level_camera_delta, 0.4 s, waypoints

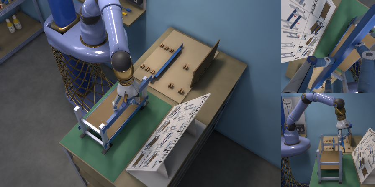R -24 1006 610, 14 98 -11, -79 18 59, 85, tips 0 11 133, 61 36 146, -60 35 146. Base. Camera 1259, 1 83 55, 100 -1 0

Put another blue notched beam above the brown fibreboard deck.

R494508505504499507501t500508493i499496501m502495501 B500500500
